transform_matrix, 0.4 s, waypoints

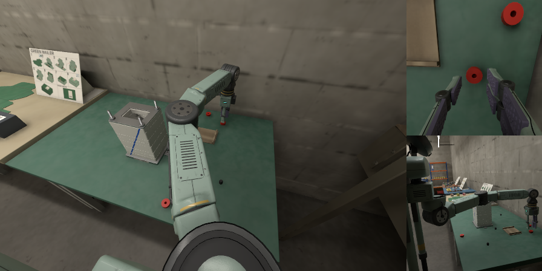R 891 95 56, 0 0 -100, 100 2 0, 41. Base. Camera 234 23 570, 67 20 -71, 28 -96 0
matrix: -0.017 1.000 -0.003 0.891 1.000 0.017 0.005 0.095 0.005 -0.003 -1.000 0.056; gripper: 0.041
base: 0.000 0.000 0.000

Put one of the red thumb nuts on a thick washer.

matrix: -0.016 1.000 0.003 0.890 1.000 0.016 0.004 0.095 0.004 0.003 -1.000 0.025
